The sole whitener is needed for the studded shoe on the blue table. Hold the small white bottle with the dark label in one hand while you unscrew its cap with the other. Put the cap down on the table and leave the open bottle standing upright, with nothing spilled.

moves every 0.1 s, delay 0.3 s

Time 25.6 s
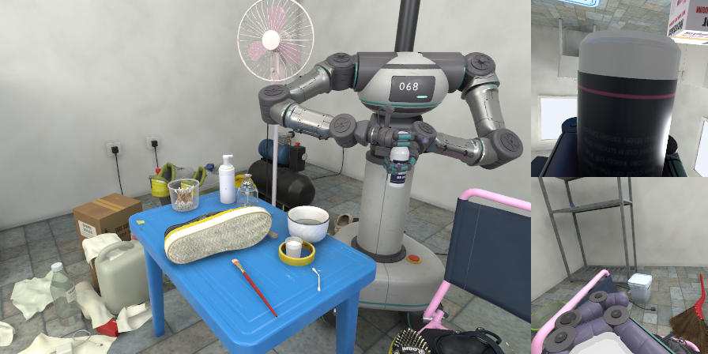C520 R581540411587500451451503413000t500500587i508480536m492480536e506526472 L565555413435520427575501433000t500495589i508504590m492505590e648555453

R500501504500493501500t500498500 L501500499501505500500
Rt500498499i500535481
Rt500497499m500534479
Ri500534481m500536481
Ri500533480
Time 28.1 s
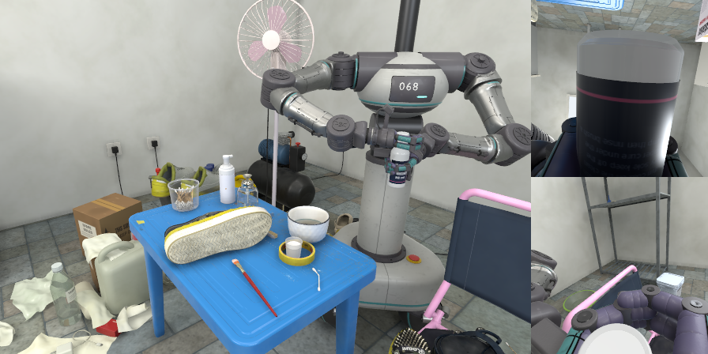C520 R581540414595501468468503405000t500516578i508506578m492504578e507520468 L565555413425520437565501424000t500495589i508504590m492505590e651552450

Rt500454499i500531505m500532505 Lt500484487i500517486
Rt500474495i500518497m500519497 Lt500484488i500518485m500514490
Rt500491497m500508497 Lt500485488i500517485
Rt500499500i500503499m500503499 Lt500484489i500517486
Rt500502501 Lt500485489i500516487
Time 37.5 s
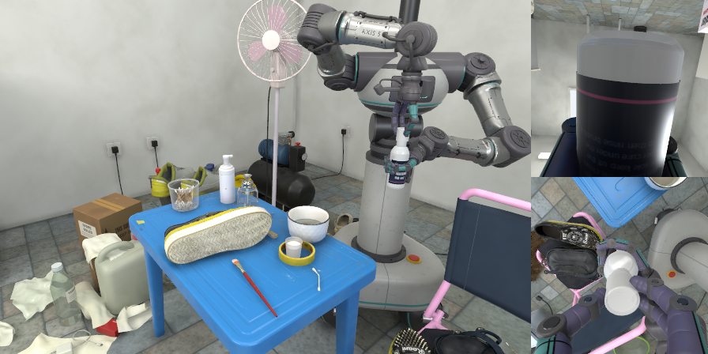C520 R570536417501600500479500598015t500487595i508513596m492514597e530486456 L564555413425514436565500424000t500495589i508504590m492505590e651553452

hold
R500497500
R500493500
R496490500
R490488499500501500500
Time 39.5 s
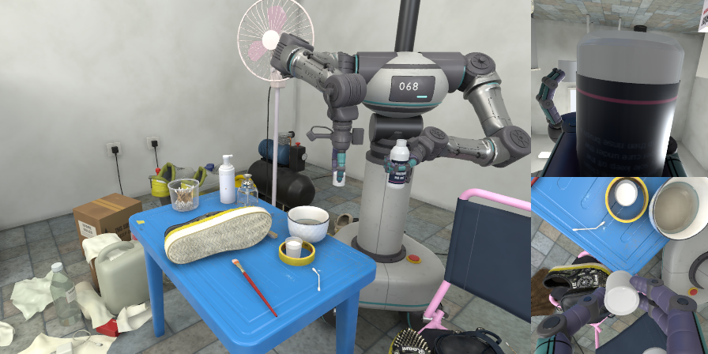C520 R538564412502600502514497599015t500487595i508513596m492514597e516502459 L564555413425514436565500424000t500495589i508505590m492505590e651553452

R500550500500507500500e510533493
R500547500500505500500
R500544500500503500500
R500537500
R500530500 Li500517487m500516489
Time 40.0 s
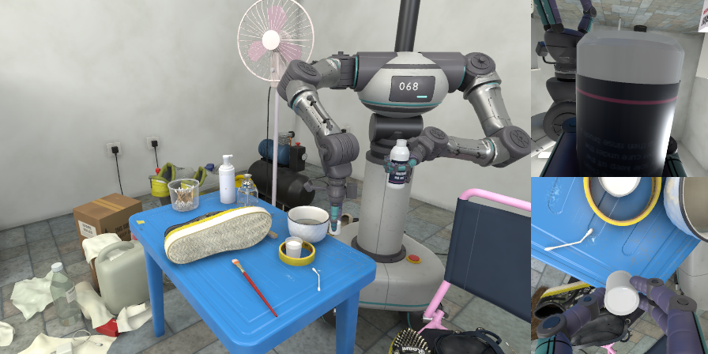C520 R538592412503600503528497596015t500487595i508513596m492514597e521519455 L564555413425514436565500424000t500495589i508505590m492505590e651554452

R500522500
R500515501
R500508501
R500504500
hold
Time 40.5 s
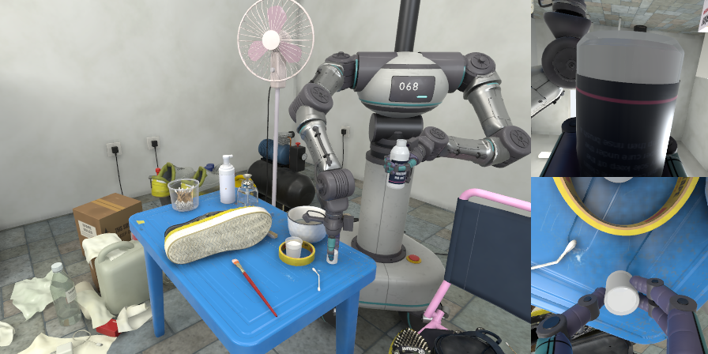C520 R538607412503600503529496596015t500487595i508513596m492514597e528530454 L564555413425514436565500424000t500495589i508505590m492505590e651554452

R500501500t500528481i500473484m500474486
Rt500531477i500471481m500471483
Rt500532473i500469478m500469480
Rt500527482i500475486m500475487
Rt500511496i500490497m500491497
Rt500499500i500500501m500500501
Ri500501500m500501500
Rt500499500
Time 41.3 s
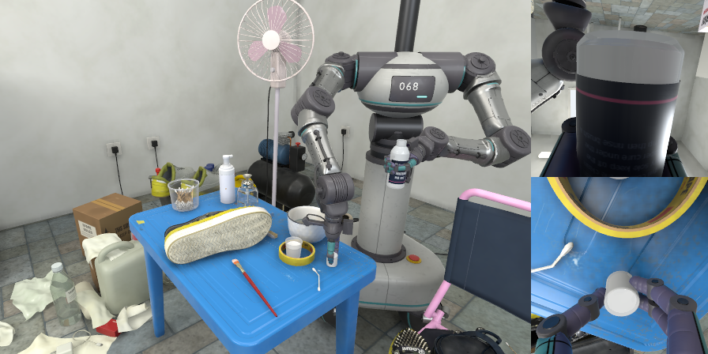C520 R538608412504600502529497596015t500487595i508513596m492514597e528531454 L564555413425514436565500424000t500495590i508505590m492505590e651554452

Ri500501500m500501500
Rt500498500i500503500m500503500
Rt500493501i500508500m500507500
R500499500t500488501i500511500m500510500
Rt500491501
Ri500505500
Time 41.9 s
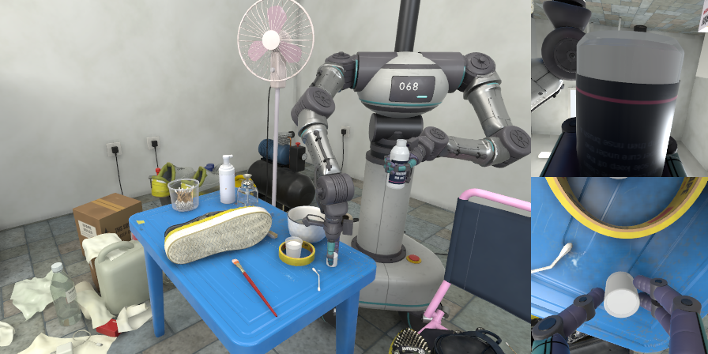C520 R538608412504600503529497596025t500482595i508518597m492519597e529531454 L564555413425514436565500424000t500495589i508505590m492505590e651554452

Rm500502500
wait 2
R500496500
R500491500
R500483501
R501475501500501500500
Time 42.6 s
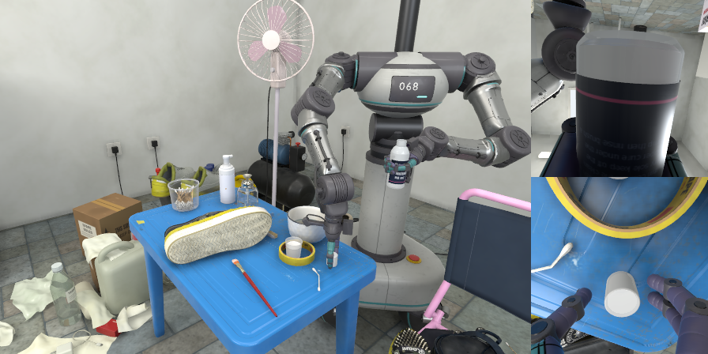C520 R538608412504600503529497596042t500473596i508526597m492526597e528530454 L564555413425514436565500424000t500495589i508505590m492505590e651554452

R501466500500502500500e485476503
R501459500500504500500
R503455501498508500500
R504453502497512500500
R505453502497515499500
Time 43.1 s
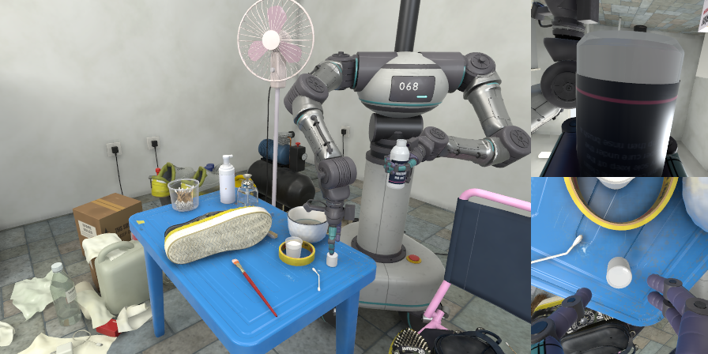C520 R538595412504600502531497595042t500473596i508526597m492526597e521519455 L564555413425514436565500424000t500495589i508505590m492505590e651553452

R506453502497517499500e489473511 Lt500483487m500516488
R506453502497518499500e492475510
R506453502496518499500e493476511
R507453502496518499500
R507453502497518498500
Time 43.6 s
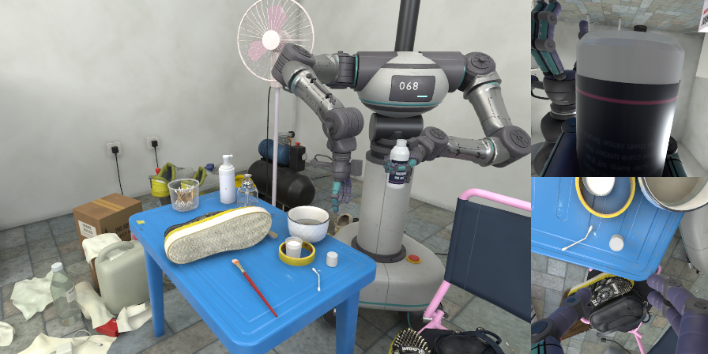C520 R541569413504600496554501584042t500473596i508526597m492526597e515502460 L564555413425514436565500424000t500495590i508505590m492505590e651554452

R507454502497518498500
R508456503496518498500
R514462504496518497500
R522469506496519496500e506485504
R532480508496519496500e510486500
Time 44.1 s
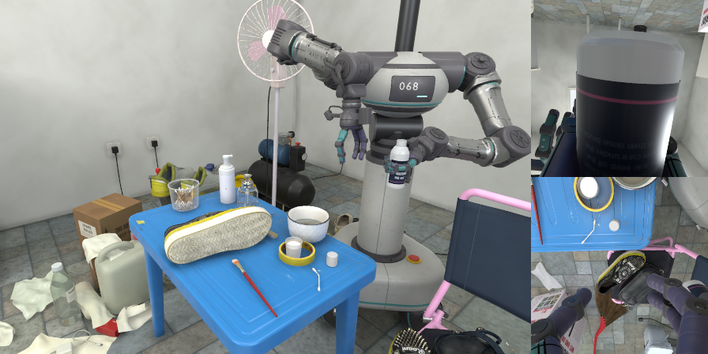C520 R544544414504599487580505560042t500473596i508526597m492526597e514489466 L564555413425514436565500424000t500495589i508505590m492505590e651554452

R538489510496518497500e515485496
R539496510497516497500e517487493
R535499509497514496500
R525500507498510497500
R516500505499506498500
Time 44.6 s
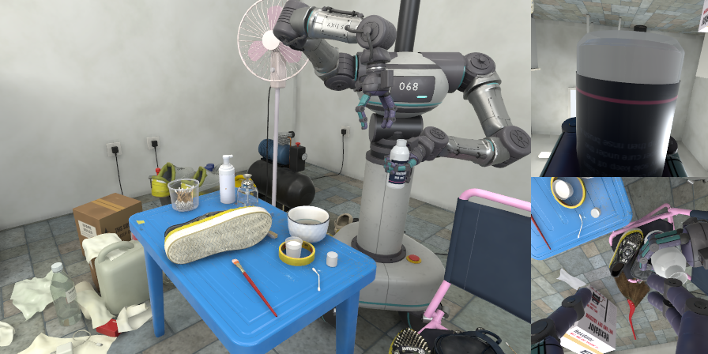C520 R560532418504598478595503530042t500473596i508526597m492526597e520481466 L564555413425514436565500424000t500495589i508505590m492505590e651553452

R508500502
R502500501500501500500
hold
hold
R500501499t500502500i500498500m500498500
